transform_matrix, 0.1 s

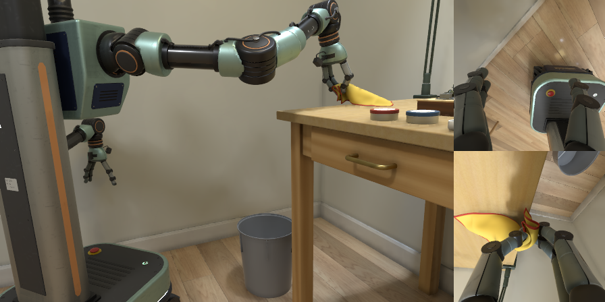R 463 -716 812, 29 -19 -94, 47 88 -3, 0, tips 0 -9 146, 12 4 147, -12 4 147. L 329 237 466, 0 0 -100, 0 -100 0, 126, tips 0 75 145, 12 -74 147, -12 -74 147. Camera -653 -830 855, 88 42 -21, 42 -91 -5
right matrix: -0.832 0.471 0.293 0.463 0.432 0.882 -0.191 -0.716 -0.348 -0.032 -0.937 0.812; gripper: 0.000; thumb: 0.000 -0.009 0.146; index: 0.012 0.004 0.147; middle: -0.012 0.004 0.147
left matrix: 1.000 0.000 -0.002 0.329 0.000 -1.000 0.002 0.237 -0.002 -0.002 -1.000 0.466; gripper: 0.126; thumb: 0.000 0.075 0.145; index: 0.012 -0.074 0.147; middle: -0.012 -0.074 0.147

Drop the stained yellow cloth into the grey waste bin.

right matrix: -0.850 0.408 0.332 0.492 0.364 0.912 -0.189 -0.678 -0.380 -0.040 -0.924 0.786; gripper: 0.001; thumb: 0.000 0.025 0.123; index: 0.012 -0.021 0.131; middle: -0.012 -0.024 0.130
left matrix: 1.000 0.000 -0.001 0.329 0.000 -1.000 0.001 0.237 -0.001 -0.001 -1.000 0.466
